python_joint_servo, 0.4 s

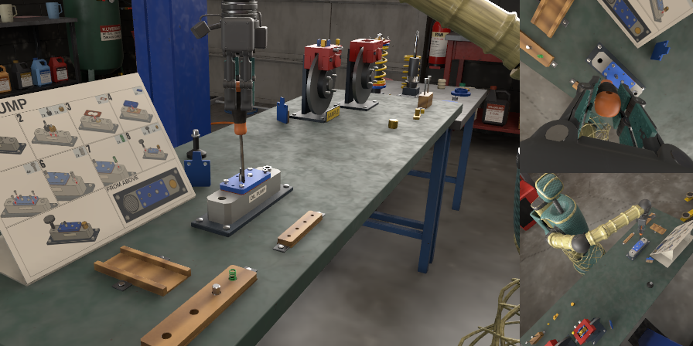R joints 120 2 78 77 121 87 54, 713 241 248, 0 0 -100, 29 -96 0, 31. Torso joints 468. Camera 326 1094 453, 35 -87 -36, -93 -38 0
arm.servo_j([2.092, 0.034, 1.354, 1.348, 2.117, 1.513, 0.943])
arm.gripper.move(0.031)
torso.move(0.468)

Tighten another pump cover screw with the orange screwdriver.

arm.servo_j([2.014, 0.046, 1.461, 1.350, 2.019, 1.584, 0.129])
arm.gripper.move(0.023)
